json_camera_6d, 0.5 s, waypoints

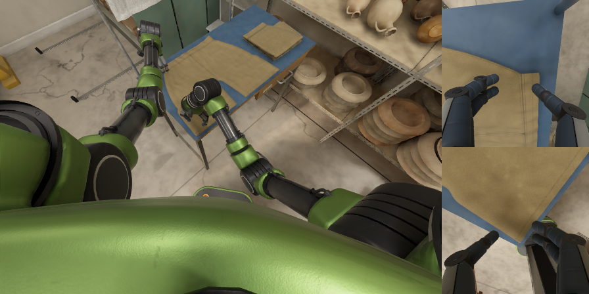R -116 -125 778, 0 35 94, 98 16 -6, 55, tips 0 -37 146, 12 35 147, -12 35 147. L -322 -442 898, 0 36 93, -54 -78 30, 54, tips 0 36 146, 12 -35 147, -12 -35 147. Base. Camera 1549, 0 -35 -94
{"right": {"position": [-0.116, -0.125, 0.778], "rotation": [0.174, -0.922, 0.347, 0.985, 0.163, -0.061], "gripper": 0.055, "thumb": [0.000, -0.037, 0.146], "index": [0.012, 0.035, 0.147], "middle": [-0.012, 0.035, 0.147]}, "left": {"position": [-0.322, -0.442, 0.898], "rotation": [-0.841, 0.506, -0.191, -0.541, -0.784, 0.303], "gripper": 0.054, "thumb": [0.000, 0.036, 0.146], "index": [0.012, -0.035, 0.147], "middle": [-0.012, -0.035, 0.147]}, "base": [0.000, 0.000, 0.000]}

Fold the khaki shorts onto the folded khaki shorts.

{"right": {"position": [-0.124, -0.116, 0.825], "rotation": [0.183, -0.920, 0.348, 0.983, 0.171, -0.065], "gripper": 0.055, "thumb": [0.000, -0.037, 0.146], "index": [0.012, 0.035, 0.147], "middle": [-0.012, 0.035, 0.147]}, "left": {"position": [-0.319, -0.434, 0.946], "rotation": [-0.846, 0.497, -0.191, -0.533, -0.792, 0.299], "gripper": 0.054, "thumb": [0.000, 0.036, 0.146], "index": [0.012, -0.035, 0.147], "middle": [-0.012, -0.035, 0.147]}, "base": [0.000, 0.000, 0.000]}
